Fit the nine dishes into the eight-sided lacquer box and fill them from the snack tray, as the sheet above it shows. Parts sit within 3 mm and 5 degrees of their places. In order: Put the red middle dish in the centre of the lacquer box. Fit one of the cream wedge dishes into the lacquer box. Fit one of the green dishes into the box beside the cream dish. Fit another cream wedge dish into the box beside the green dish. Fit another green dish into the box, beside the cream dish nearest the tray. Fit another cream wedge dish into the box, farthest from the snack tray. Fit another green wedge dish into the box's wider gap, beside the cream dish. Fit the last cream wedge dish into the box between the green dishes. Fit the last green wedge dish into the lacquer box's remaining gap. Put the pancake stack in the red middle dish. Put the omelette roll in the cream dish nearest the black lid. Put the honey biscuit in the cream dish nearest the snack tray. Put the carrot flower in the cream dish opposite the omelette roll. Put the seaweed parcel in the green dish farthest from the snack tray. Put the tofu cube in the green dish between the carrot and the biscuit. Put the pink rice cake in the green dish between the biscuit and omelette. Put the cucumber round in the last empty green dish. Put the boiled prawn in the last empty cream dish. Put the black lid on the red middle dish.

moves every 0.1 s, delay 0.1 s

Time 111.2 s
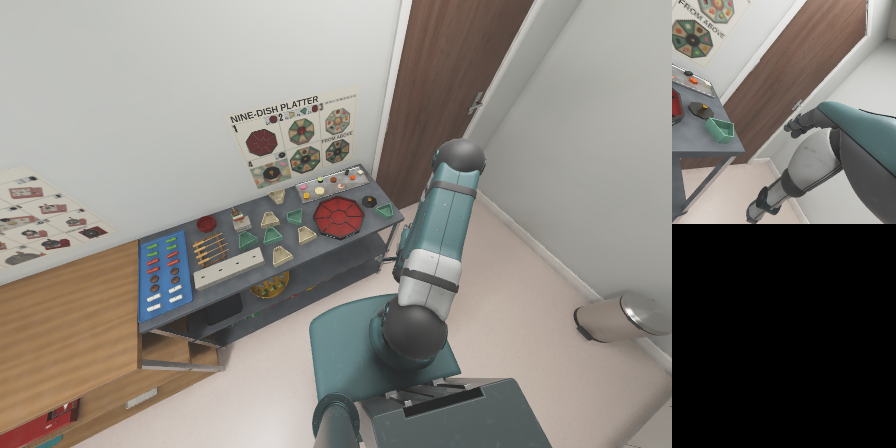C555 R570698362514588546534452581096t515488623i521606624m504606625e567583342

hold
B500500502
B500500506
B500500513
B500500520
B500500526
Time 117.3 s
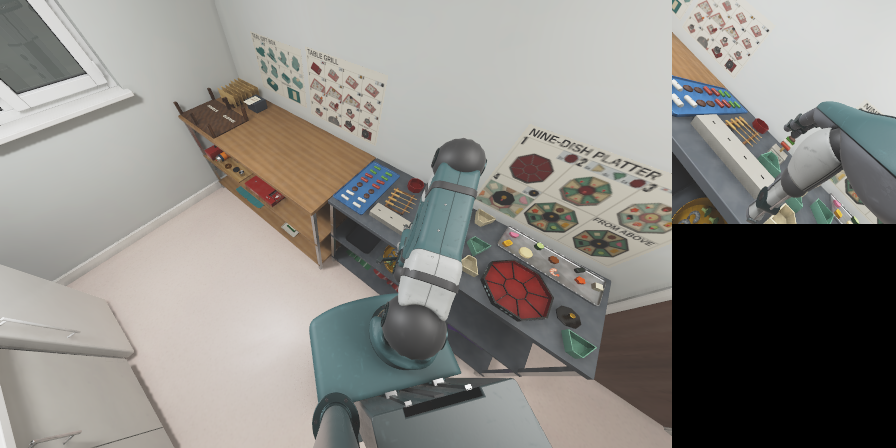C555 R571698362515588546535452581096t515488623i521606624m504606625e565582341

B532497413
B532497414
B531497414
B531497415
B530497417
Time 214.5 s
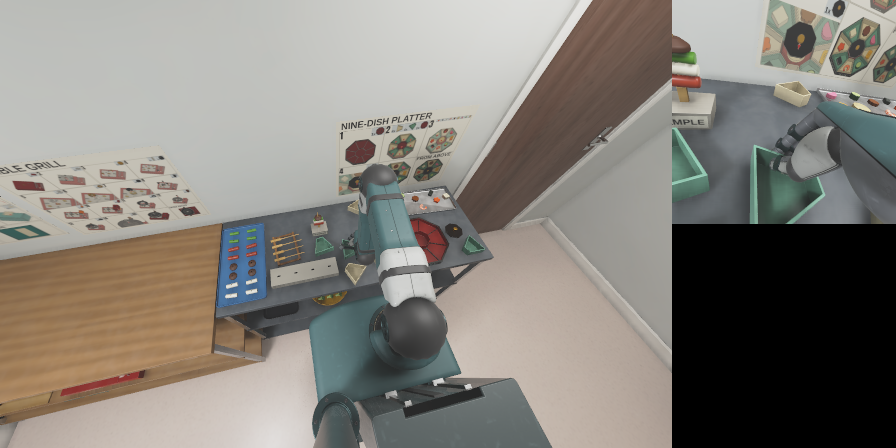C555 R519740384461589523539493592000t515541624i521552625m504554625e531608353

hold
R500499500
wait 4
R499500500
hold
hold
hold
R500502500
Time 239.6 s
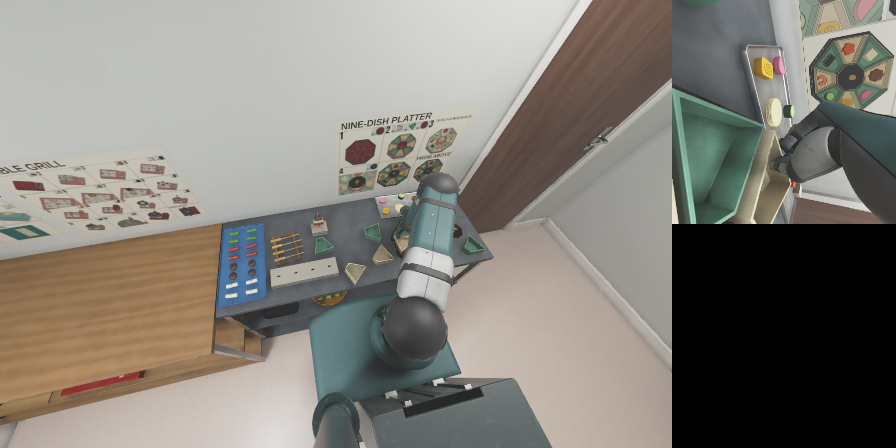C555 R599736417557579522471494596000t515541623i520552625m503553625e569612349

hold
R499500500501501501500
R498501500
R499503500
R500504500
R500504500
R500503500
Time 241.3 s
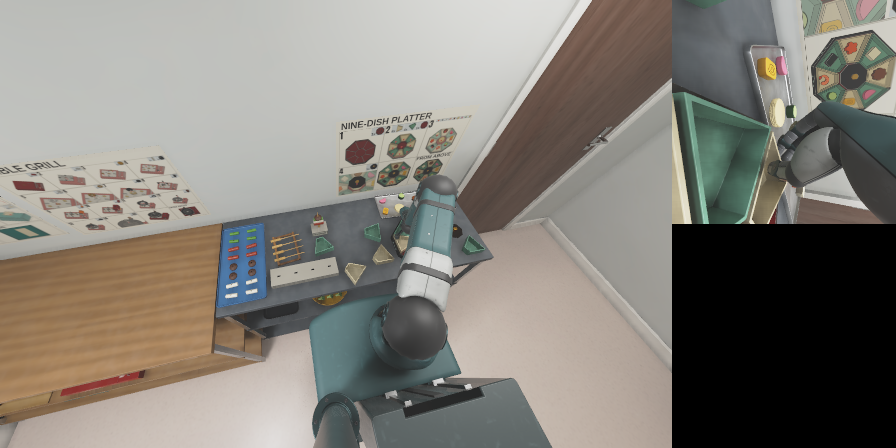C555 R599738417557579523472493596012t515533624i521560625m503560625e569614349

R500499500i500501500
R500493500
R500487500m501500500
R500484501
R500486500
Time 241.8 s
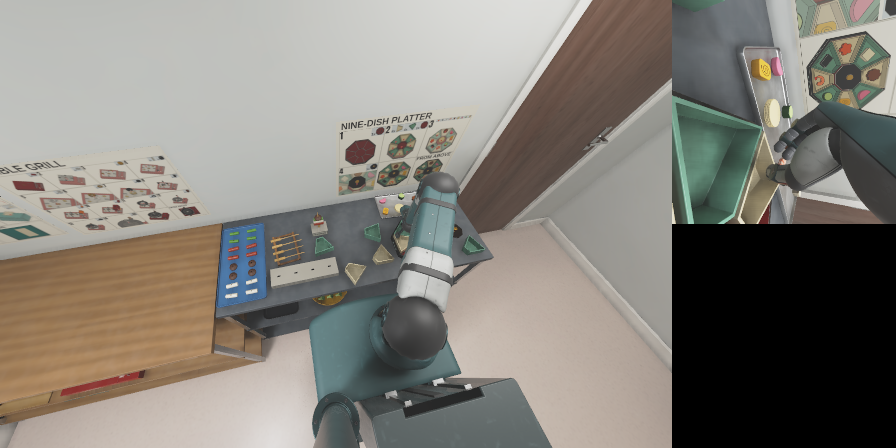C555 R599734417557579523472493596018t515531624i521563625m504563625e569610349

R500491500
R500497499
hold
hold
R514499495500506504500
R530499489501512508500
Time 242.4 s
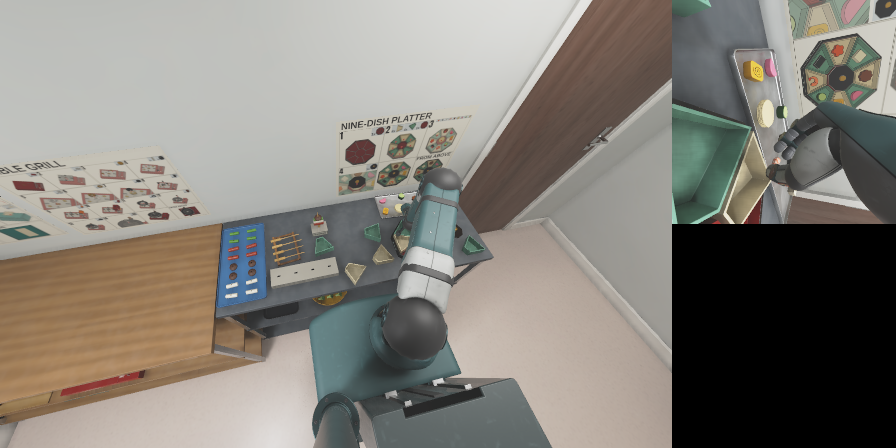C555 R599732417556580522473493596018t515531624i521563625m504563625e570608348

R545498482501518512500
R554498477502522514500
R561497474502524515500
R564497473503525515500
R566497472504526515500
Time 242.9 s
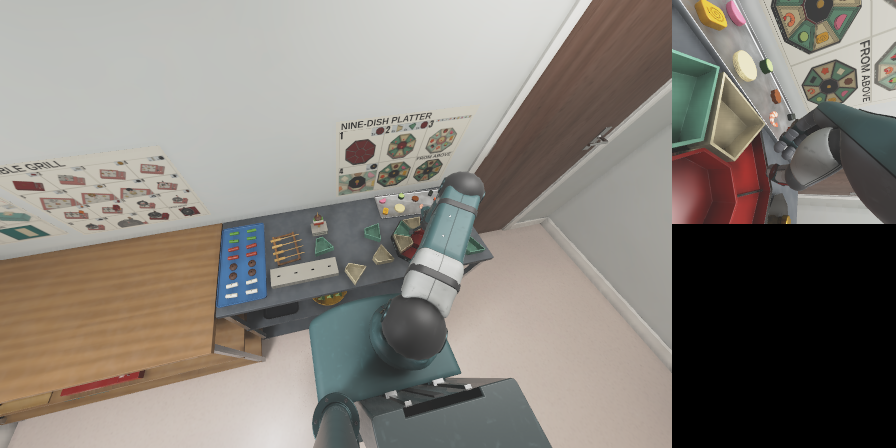C555 R621731408543590508506488599018t515531624i521563625m504563625e582606342

R567498472504527515500
R566498471505527515500
R566498470506527514500
R564498471506526513500
R560499473506524512500
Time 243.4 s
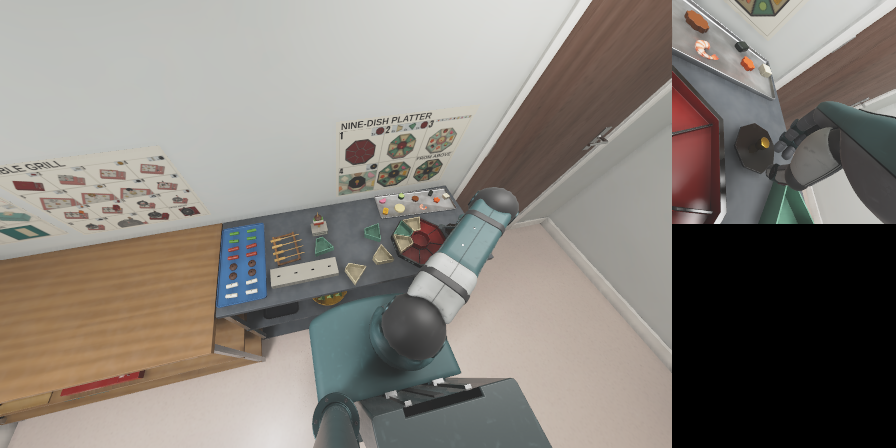C555 R654731393519598501555488583018t515531624i521563625m504563625e598609331

R546505478505519509500
R531510484503513506500
R515508491
R505503497501502500500
R501500499
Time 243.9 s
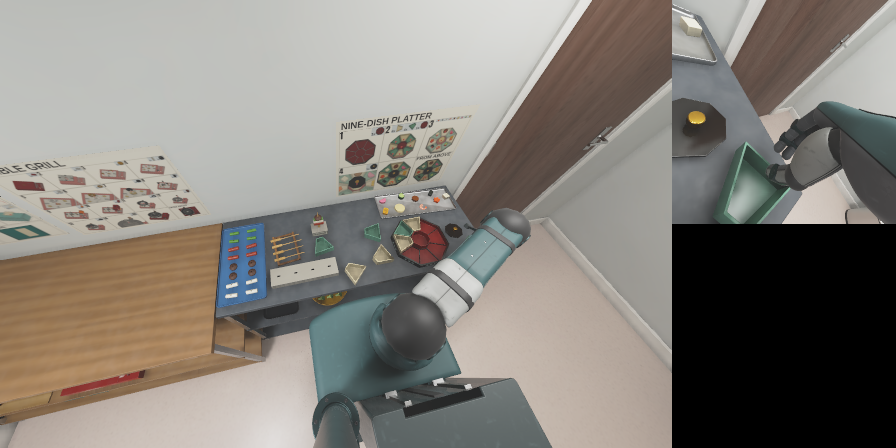C555 R674733384504600505578494562018t515531624i521563625m504563625e605618323

R500500499500500500500
hold
hold
R500505501
R500510501500499499500
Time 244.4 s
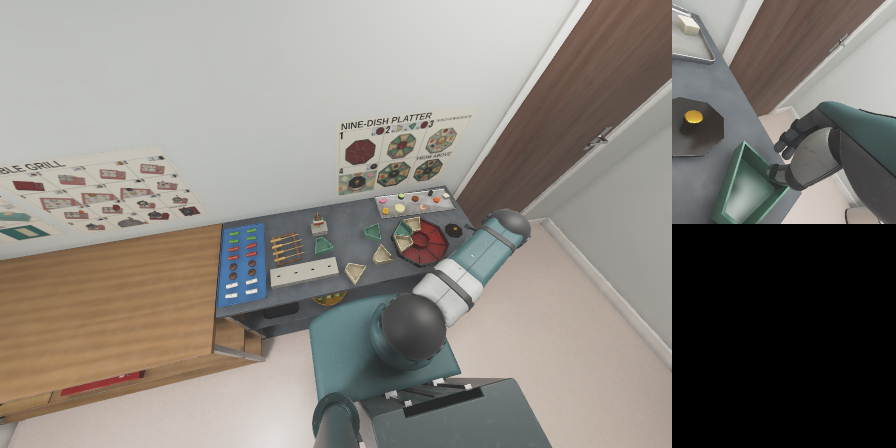C555 R674733384504600505578493562018t515531624i521563625m504563625e605618323

R500514501
R501514501
R500512500
R500509499
R500505500
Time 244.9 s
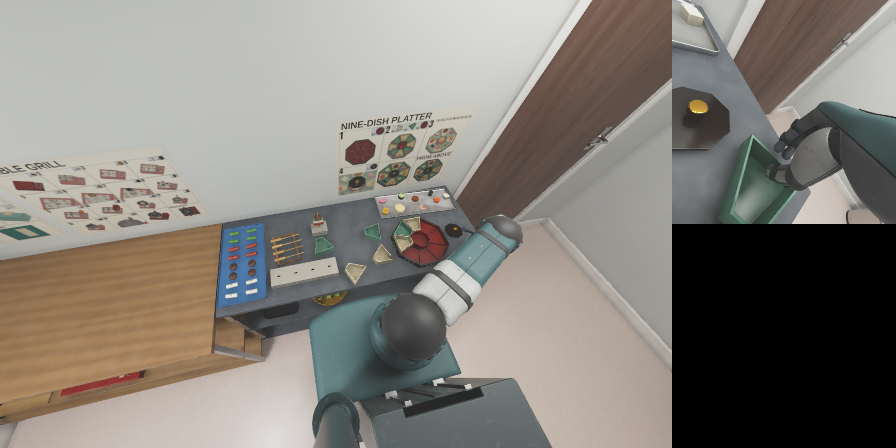C555 R674740384505600505578493562018t515531624i521563625m504563625e605625323

hold
R500500500
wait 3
Rt500504500i501496500m500495500
hold
Rt500504500i500496500m500495500
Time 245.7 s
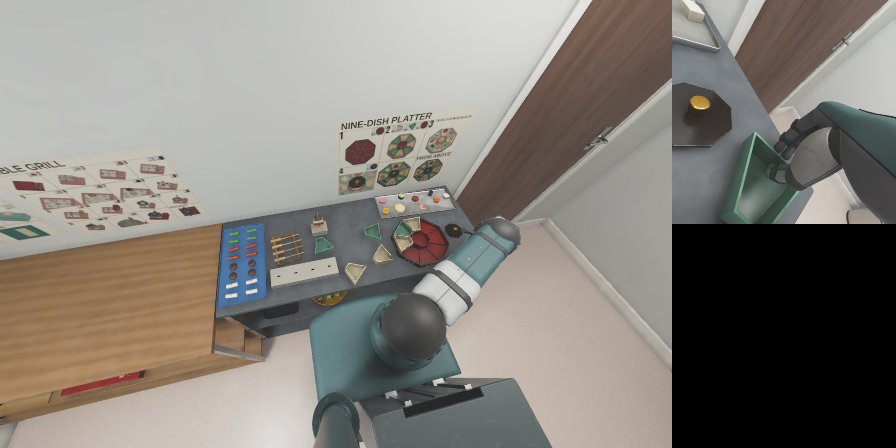C555 R674741384505600505578493562016t515531624i521562625m504562625e605626323

Rt500504500i500496500m500495500
Rt500504500i500496500m500495500
Rt500504500i500496500m500495500
Rt500504500i500496500m500495500
Rt500504500i500496500
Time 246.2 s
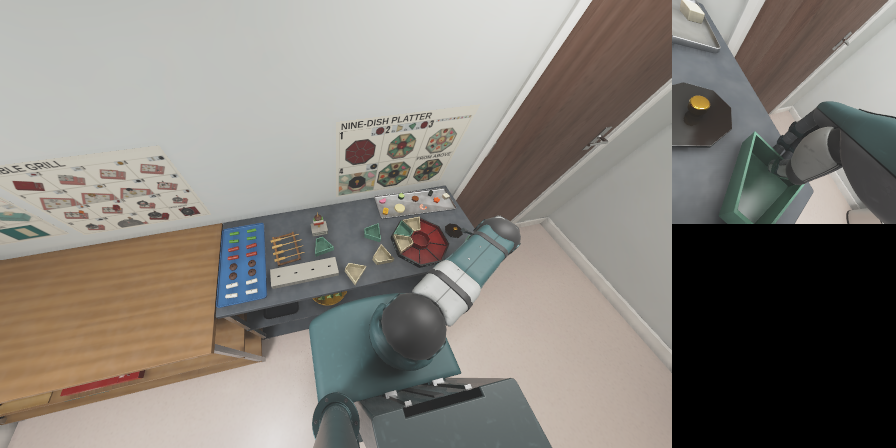C555 R674741384505600505578493562001t515538624i521555625m504554626e605626323

Rt501500500m500499499
Rt501511496i499494497m500496497
Rt503522491i499488494m500493496
Rt503529486i498483492m500490495
R500496500i498483492
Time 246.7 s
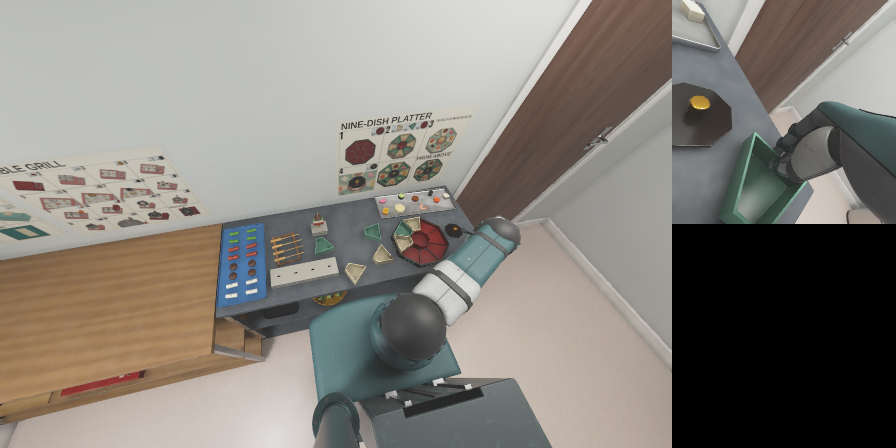C555 R674741384505600505578493562000t515540624i521553625m504552625e605626323

R500489500m501489495
R500482500i493487493m502488494
R500475501
R497470502
R492466505500498500500
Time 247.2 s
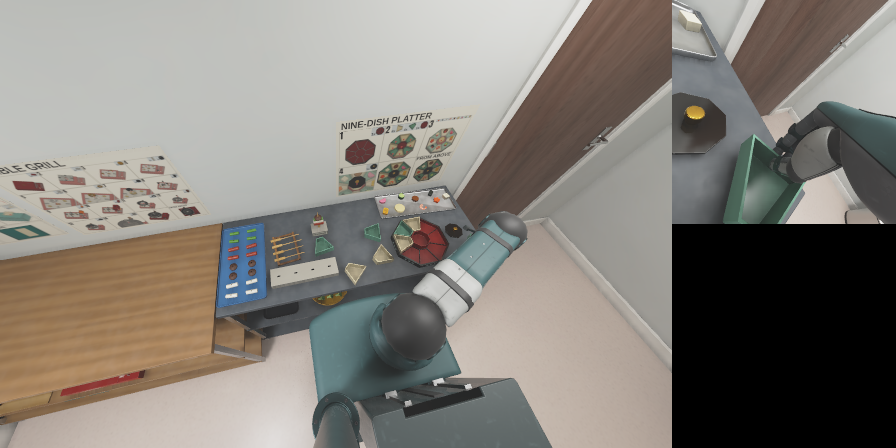C555 R674733384506600505578492562000t514540624i518552624m504551625e605616323

R479471512500496500500i502483492m500490494
R462484522500493499500
R449495529500490499500
R445499532500490499500
R444499532501490499500
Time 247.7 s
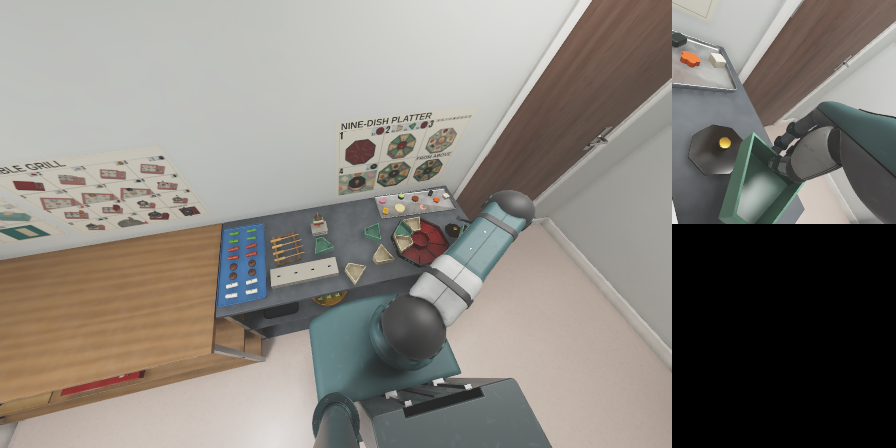C555 R660723392507600506571491570000t516540624i524551624m503551625e600605328

R444500531501490499500
R444499531501490500500
R447500530501490500500
R454502526501492500500
R466506519501494500500
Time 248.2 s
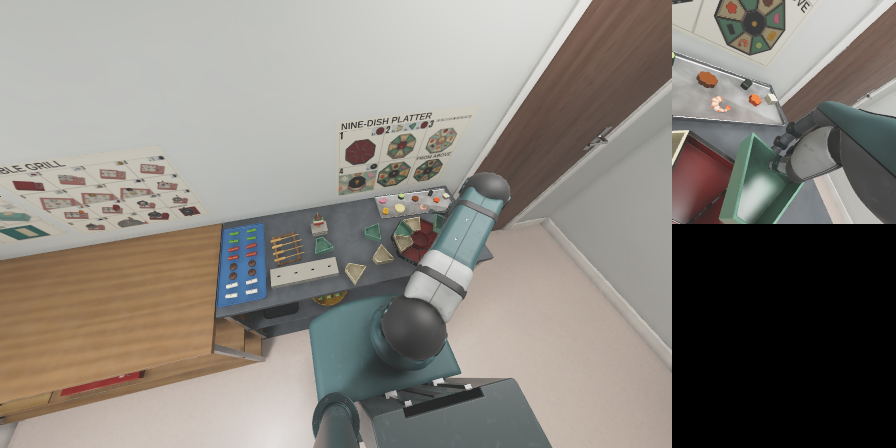C555 R633723408507599509557489581000t516540624i525551624m502551625e587601337

R478507512501496500500
R490504506
hold
hold
R499500500
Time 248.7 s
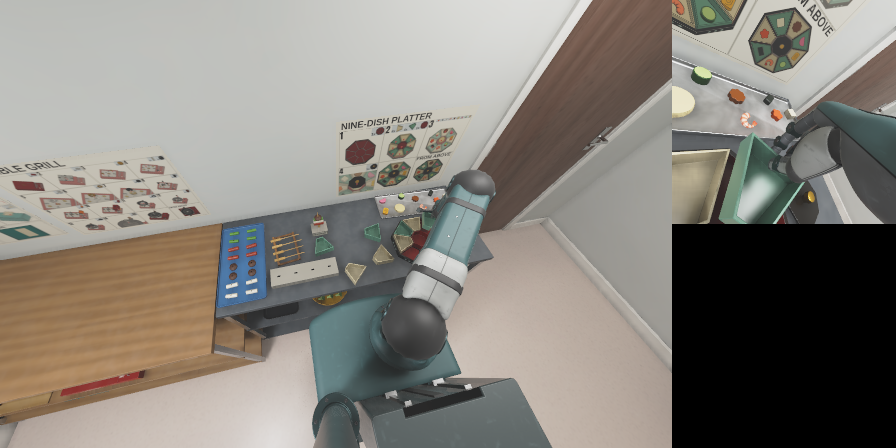C555 R623725414506599511552487585000t516540624i525551624m502551625e583603341

R500503500499500501500
R501508500497499501500m502489494
R501514500497499501500
R501518500
R500519500t501529486i495483491m504488493
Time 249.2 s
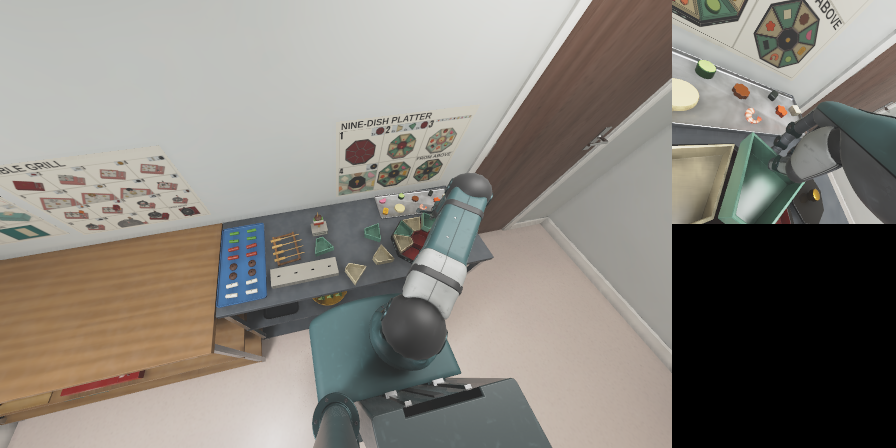C555 R623730413505600508551491585000t516539624i525551624m501551625e583605341

R500516500
R500511500
Ri498484492
hold
hold
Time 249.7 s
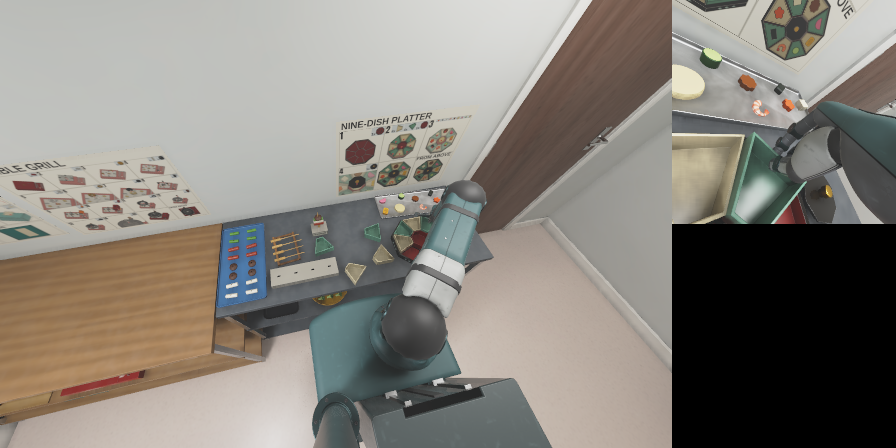C555 R623736414505600508551491585000t516539624i524551624m502551625e584612342

Rt501529486i495483491
hold
hold
R501501501498500501500
R502502501497500502500i498484492m504487492
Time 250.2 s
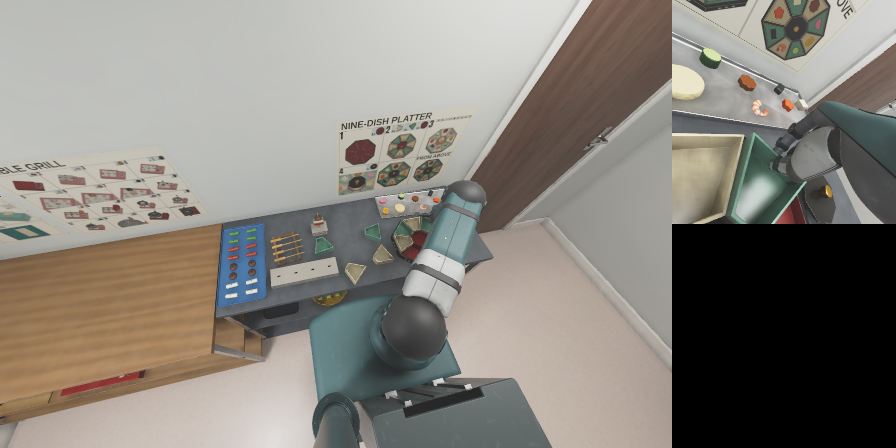C555 R623736414505600508551491585000t515539624i522552624m501551625e584612342

R501504500
R501505500
R501505500
R501504500
R500503500t501528486i500485493
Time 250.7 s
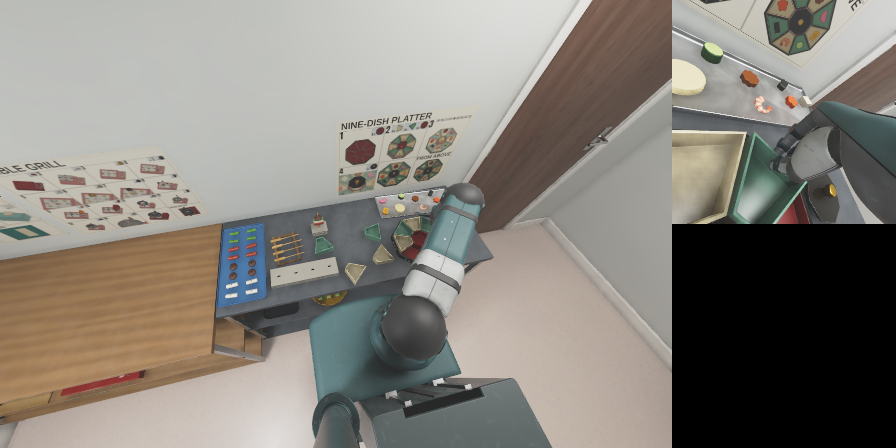C555 R623738414503600505552494585000t515540624i520552624m502551625e584615342

hold
Ri498484492
Rt500529486i495482490
hold
R500498499
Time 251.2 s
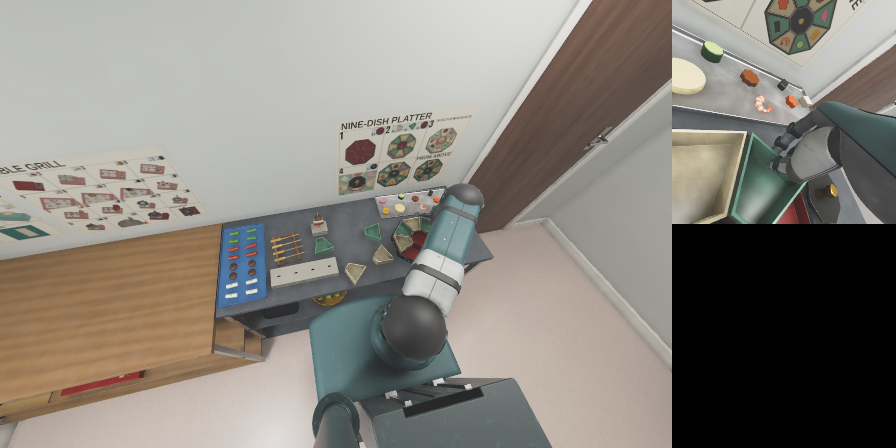C555 R623738414504600505552494585000t515539624i523551624m502550624e584615342

R500496499i497483491
R500494500
R499494500
R500496500500500500500i499485492
hold
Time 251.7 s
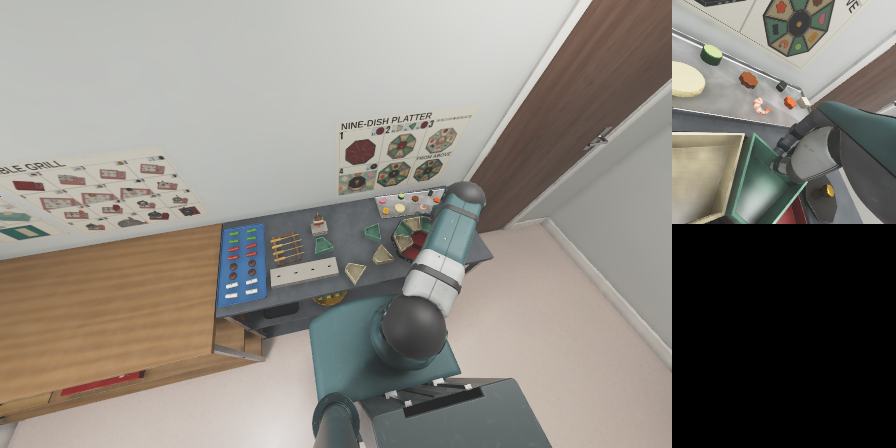C555 R623736414503600505552494585000t514539624i520552624m502550625e584613342

hold
Rt500529486i497483492
R499499500
R498499501500498498500
R497499502501496496500
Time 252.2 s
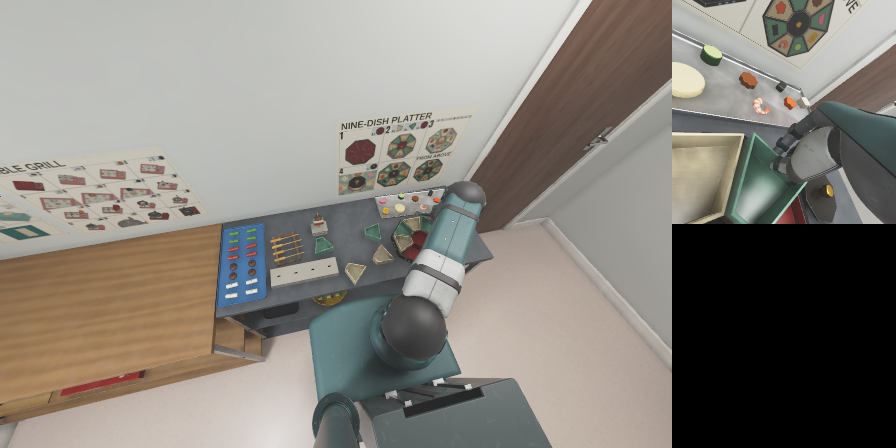C555 R623736414504600505551493586000t514540624i521552624m502550625e583613342

R498502501501497496500
R499505500
R500506500
R500505500500500500500
hold
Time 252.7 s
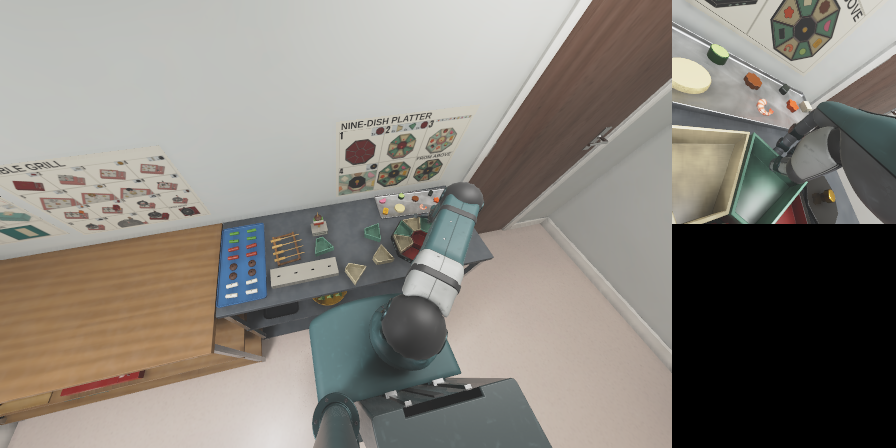C555 R622738414507600506548491587000t514540624i521552625m502550625e583615342

hold
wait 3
R500501499t499529486i499484492
hold
hold
hold
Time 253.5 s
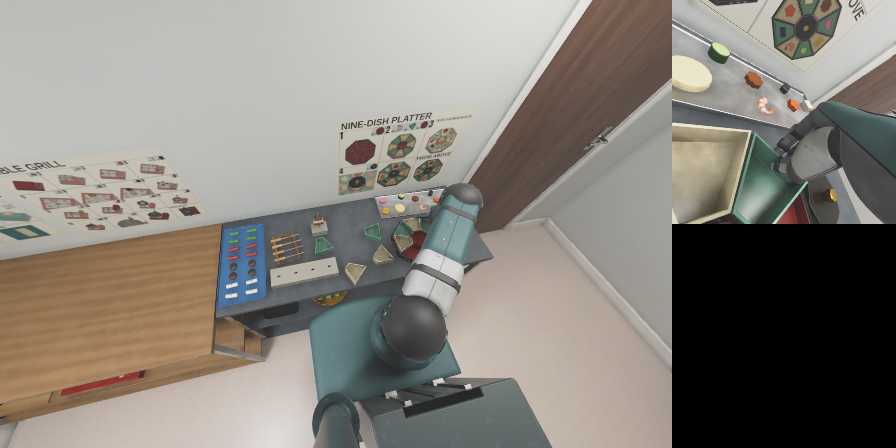C555 R623738414507600506548491587000t514540624i519552624m501551625e583615342

Rt499515494i500492497m502493496
Rt501500500i501500500m500499500
Rt500498500i500502500m500502500
Rt500496500i500504500m500504500
Rt500492500i500509500m498513501
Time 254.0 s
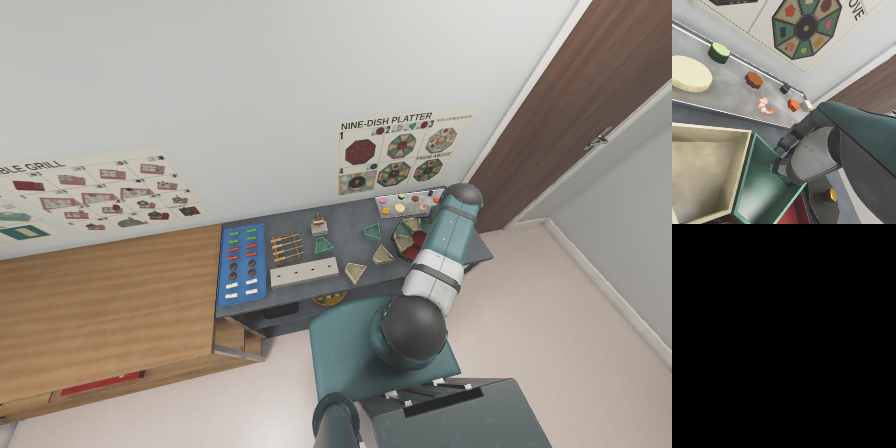C555 R622738414507600506548491587002t514537624i519555625m501553625e583615342

Rt501492500i501509500m501511500
Rt501496500i501505500m501506499
Rm503501499
R500495500
R499488500i501500501m502500501
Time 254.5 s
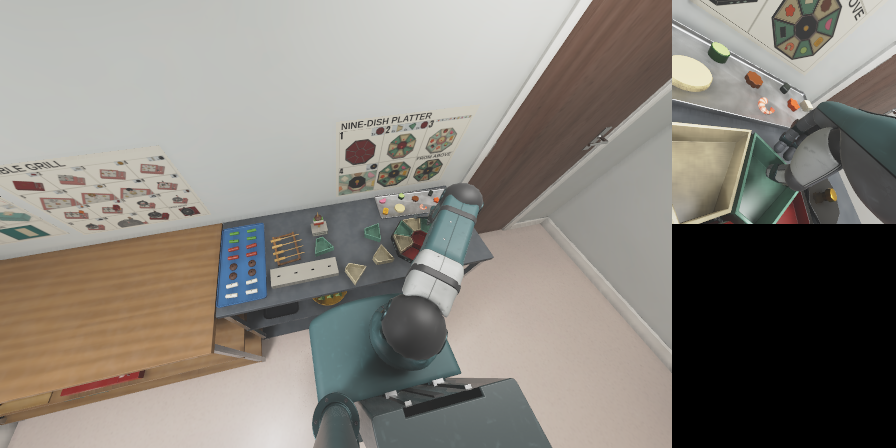C555 R623738414507600506548491587017t515531624i520562625m503563625e583615342

R491482494500499500500
R476481484500498500500
R461486475500497500500
R450493469500496501500
R444499466500496502500
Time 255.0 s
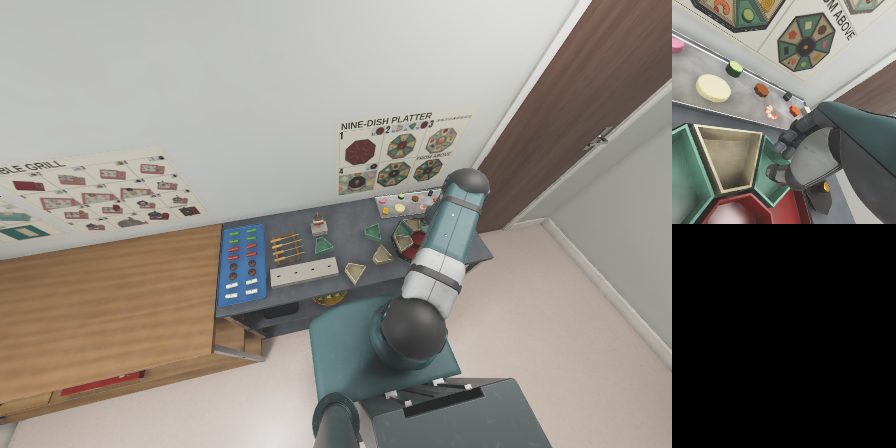C555 R611731406507599507545490589017t515531624i521563626m504563626e580603342

R442501464501495502500
R443501464501495502500
R443501464500495503500
R442501464500495503500
R442501465501494504500
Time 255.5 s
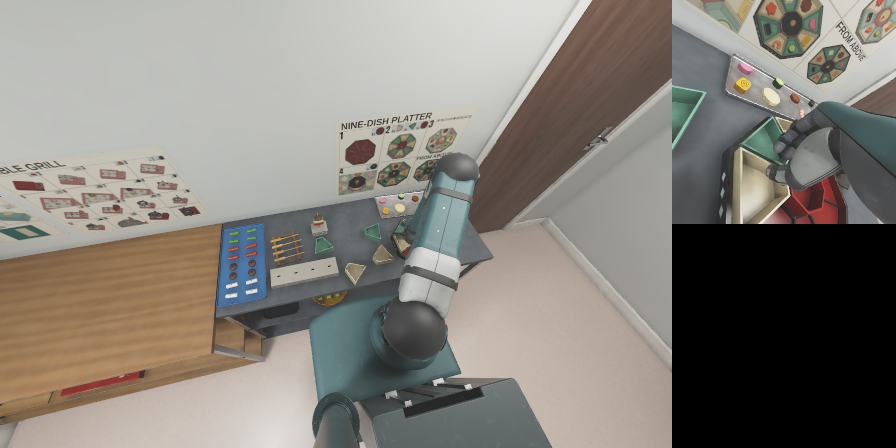C555 R579730386503600509536490593017t515531624i521562626m504563626e568593346

R442501465501494504500
R442500465501494505500
R442500464501494506500
R442501464501494507500
R443502465501493507500
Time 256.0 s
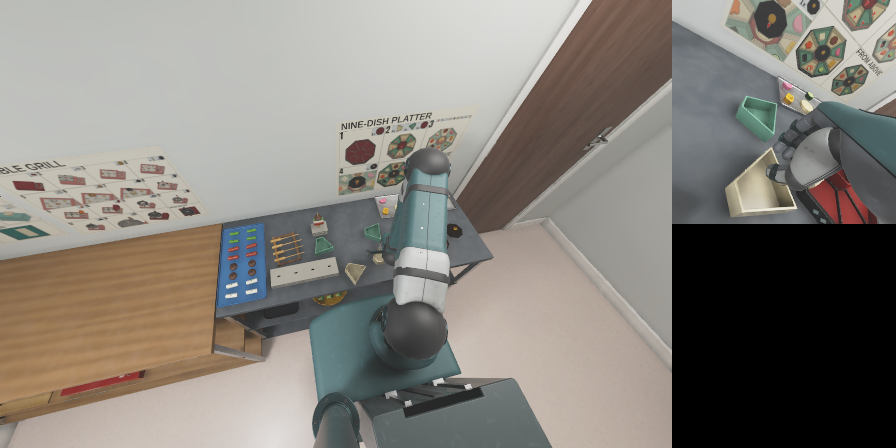C555 R550730367493599511527491596017t515531624i521562626m504563626e552595350

R445501467500493507500
R454504472500494507500
R467510480500496506500
R480512488
R491507495500499502500
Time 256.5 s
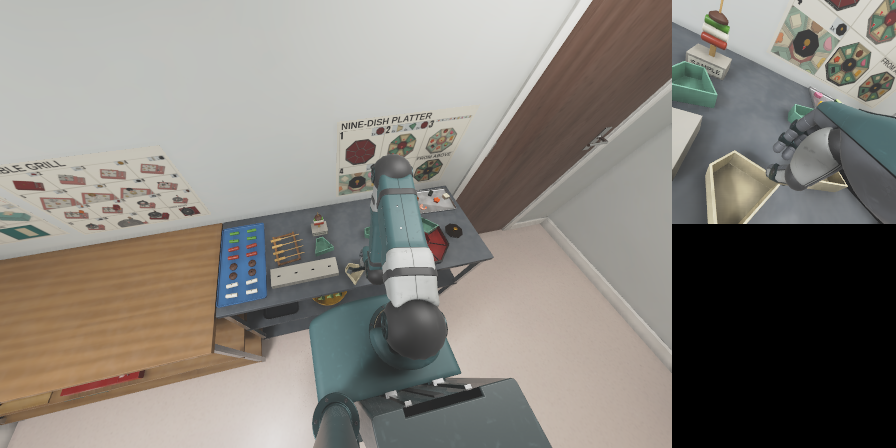C555 R531733355483598511520493598017t515531624i521562626m504563626e538601353

hold
R499500500
hold
hold
hold
R500499501
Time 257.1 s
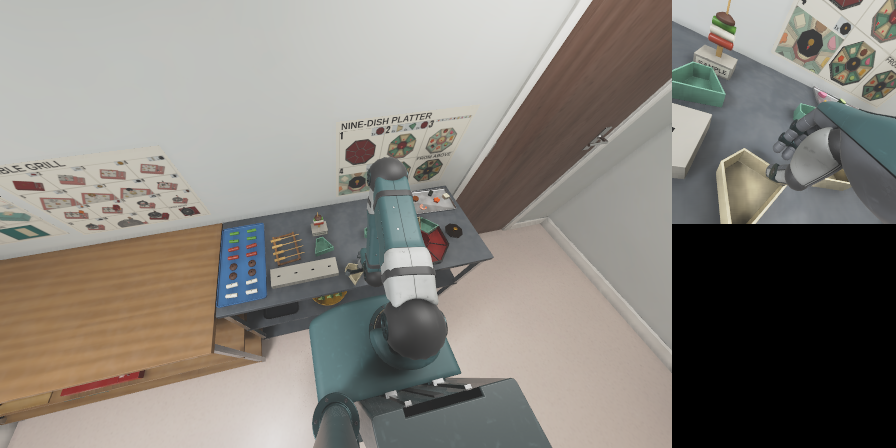C555 R529734354481598511519493598017t515531624i521562626m504563626e535604353

hold
hold
hold
R500506499
R500511499
R500514499
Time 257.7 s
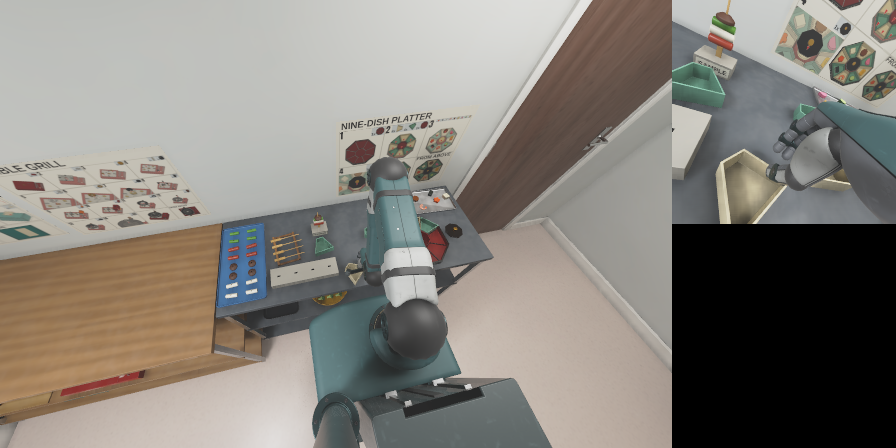C555 R529735354481598511519493598017t515531624i521562626m504563626e535604353

R500514500
R500512500
R500509500
R500505500
R500502500
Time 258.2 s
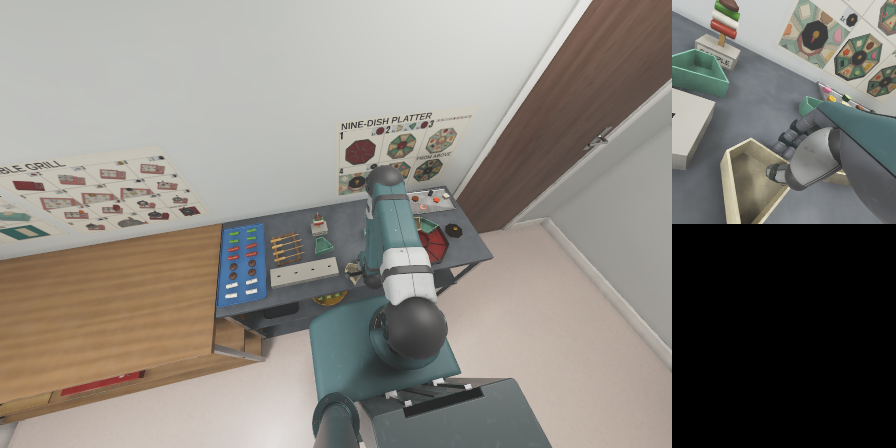C555 R529741354481598511519493598017t515531624i521562626m504563626e535611354

hold
hold
Rt500504501i500494500m500494500
hold
Rt500505500i500493499m500494499
Rt500506499i500493499m500494499
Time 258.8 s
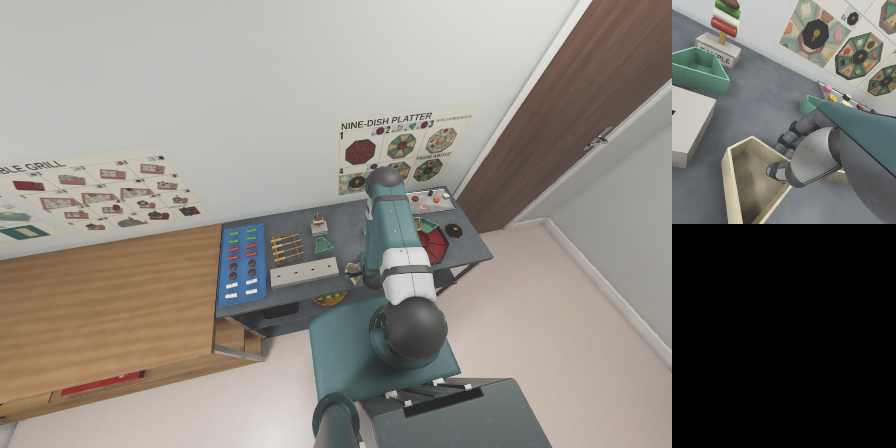C555 R529742354481598511519493598009t515534625i521557626m504558626e535612354

Rt500506500i500494500m500495500
Rt500505500m500495500
R500499500t501504498i499497498m500499499
R500493500t502515493i499490494m500496497
R500485500t503525488i498484492m501493496
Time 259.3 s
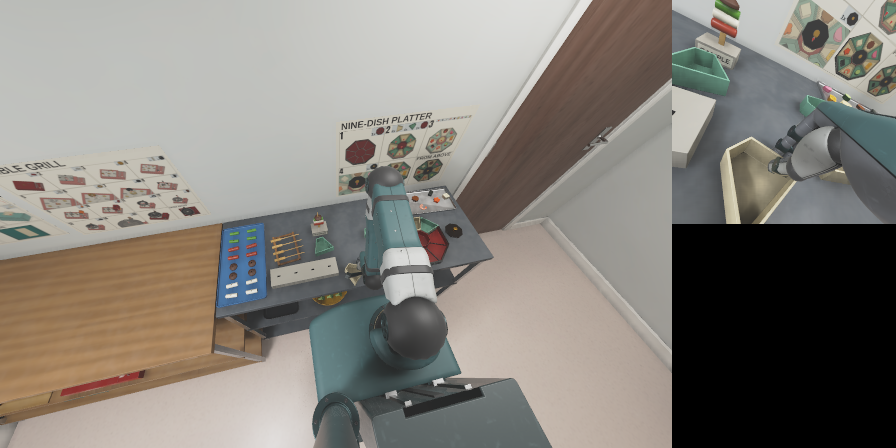C555 R529741354481598511519493598000t515538625i521553626m504553626e535611354

R500476500t504527487i498482491m501492496
R501471500t504526488
R508468503500502499500
R519469508500505498500
R537479514500509498500i497484492
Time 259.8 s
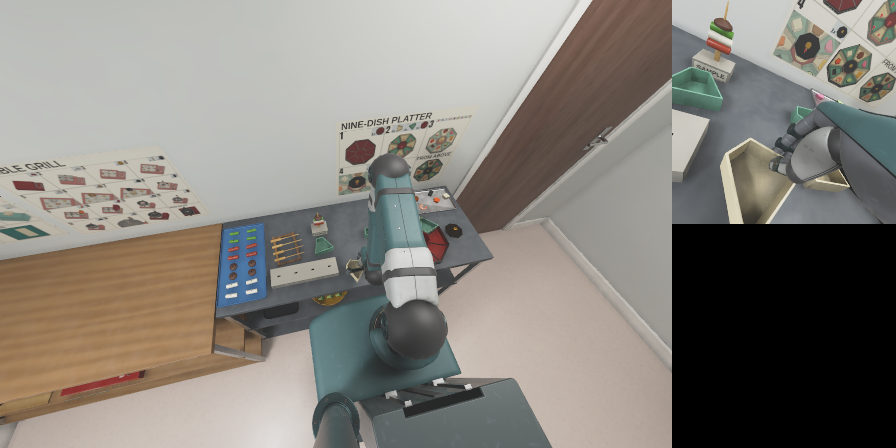C555 R531728355482598511521493598000t515539624i523551625m505553625e539594351

R553491519499513497500
R562498521499515497500
R565499518499516498500
R567499515500516498500
R568499512500515498500
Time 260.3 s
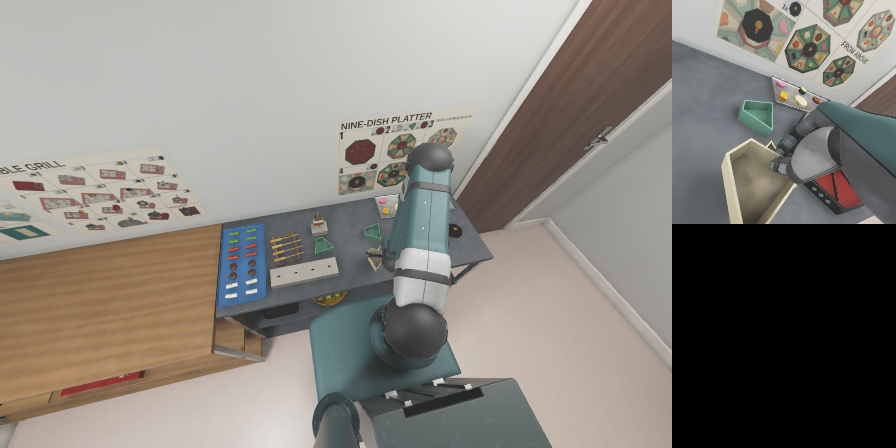C556 R556724363488598513541493591000t514540624i519551625m505553625e558588347

R568500510500515498500
R568500508500515499500
R569500505500516500500
R569499503500516501500
R567500500501515501500
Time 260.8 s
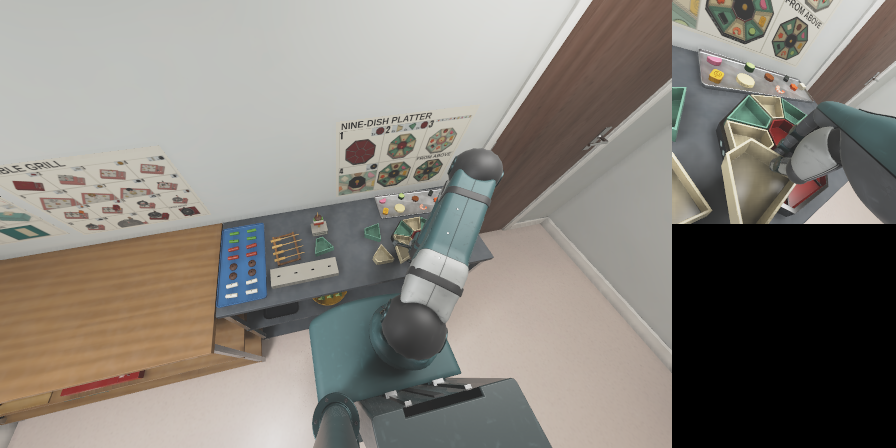C555 R594724369494599516566492574000t514540624i519551625m505553625e582586336

R563501497501515501500
R550505496501512501500
R535507497501508500500
R518506498501504500500
R507503498
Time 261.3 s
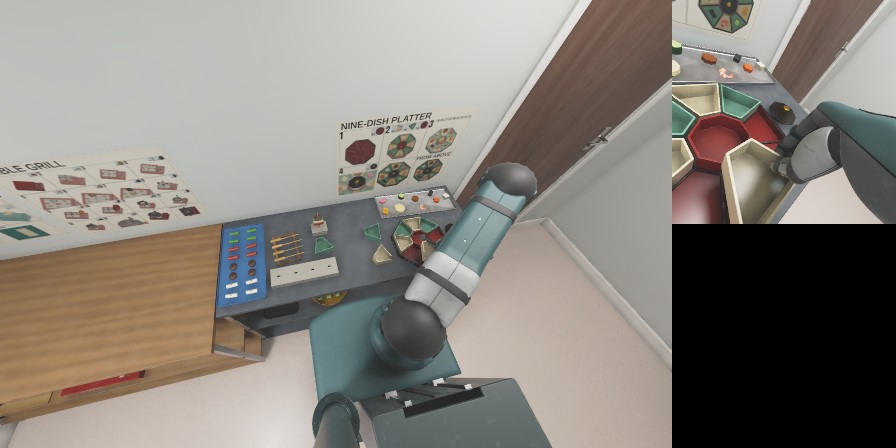C555 R617725369495598519580493560000t514540624i519551625m505553625e591589330

hold
hold
hold
R500499500500500500500
R501501500500502502500
R502504501500505506500
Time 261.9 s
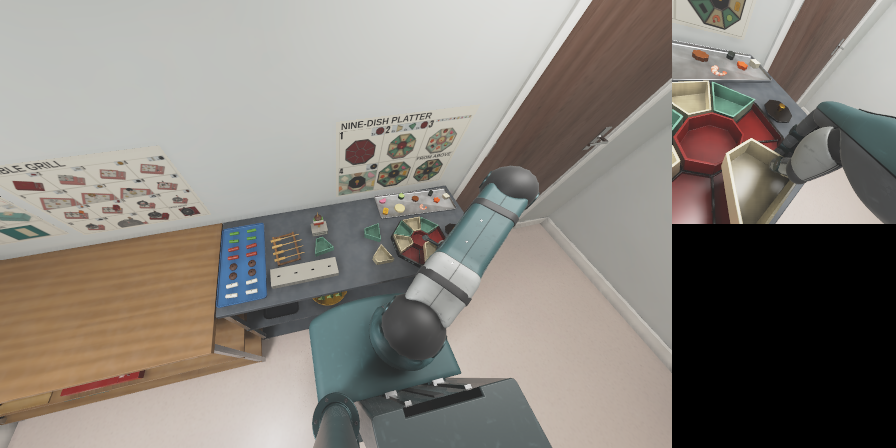C555 R619726369495598519581493559000t514540624i519551625m505553625e593590330

R502508501499506507500
R501513500
R501517500
R500518500500501500500
R500516500
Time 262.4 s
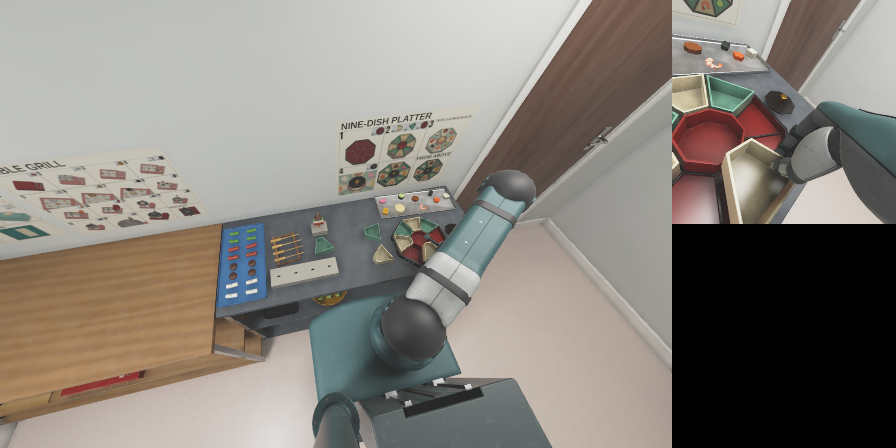C555 R620732369489598519584499554000t514540624i519551625m505553625e594596331

R500513499500500500500
R500508500
hold
R500501500
hold
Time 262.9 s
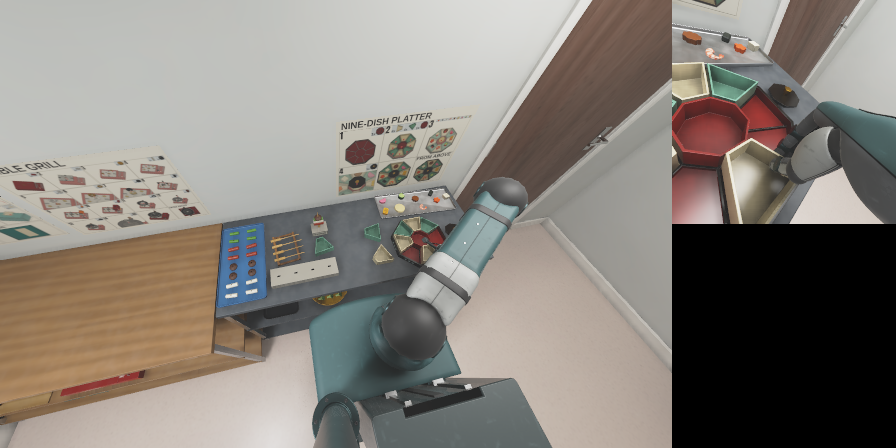C555 R620737369489598519585499553000t514540624i519551625m505553625e595600331

hold
R500500499
R499500498
R499503498499500501500
R500505499
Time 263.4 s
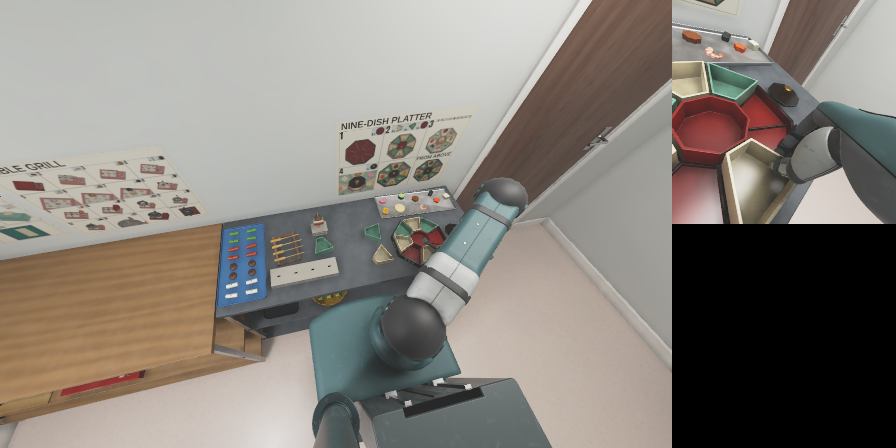C555 R620737368489598519585499553000t514540624i519551625m505553625e595600331

R500507500
R500506500
hold
R500501500
hold
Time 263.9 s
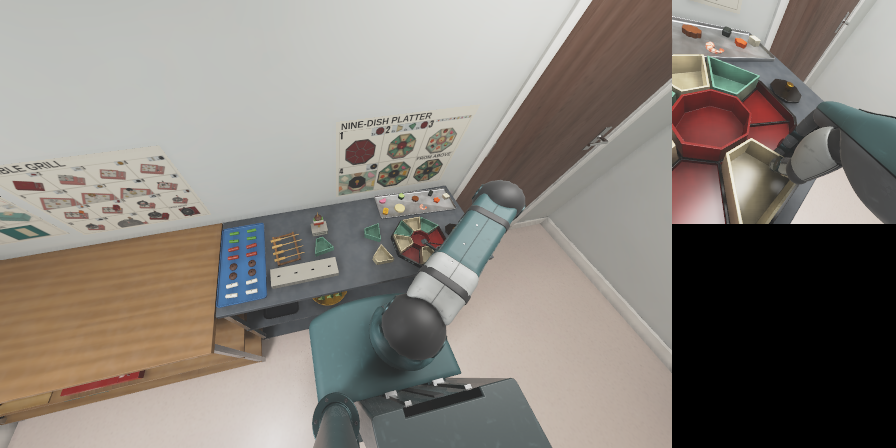C555 R620740369488598518585500553000t514540623i519551625m505553625e595602332

hold
Rt503520492i501486494m500494497
Rt501507498i501495498m500498499
Rt500499500i499501500m500501500
Rt499497500i497503500m500503500
Rt499496500i498505500m500505500
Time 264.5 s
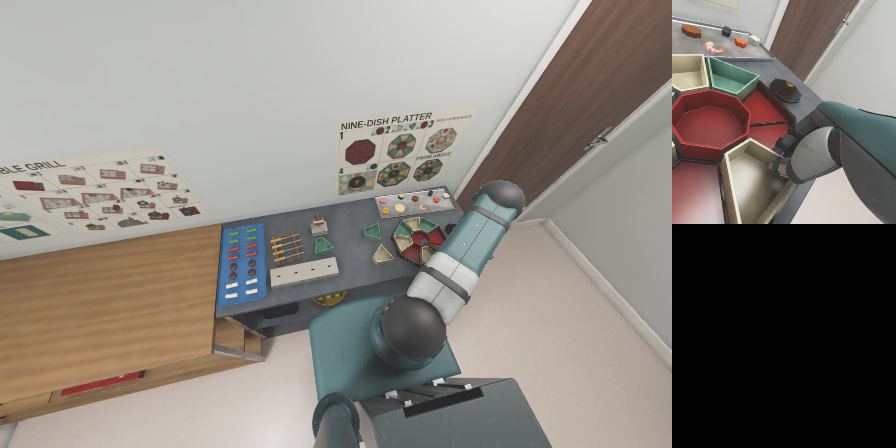C555 R620740368488598518585500553000t515538624i521552625m505553625e595602332

Rt500492500i499510500m500509500
Rt500494500i500509500
Rt501497500i501505500
R500498500
R500492500i501500501
